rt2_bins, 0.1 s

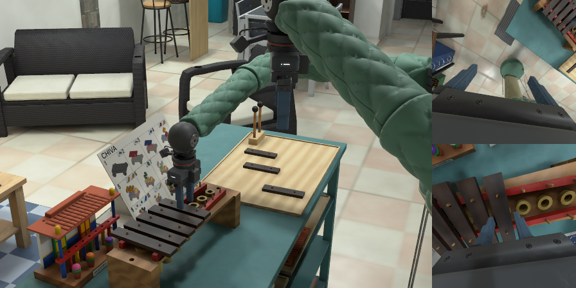R 838 -118 178, 0 -1 -100, -45 -89 0, 41. L 590 319 635, 0 0 -100, 0 -100 0, 110. Base. Camera 644 1303 1003, 6 -91 -41, -100 -7 0

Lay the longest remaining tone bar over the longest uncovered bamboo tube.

0 117 122 136 128 129 130 143 128 128 128 128 128 128 0 128 128 128
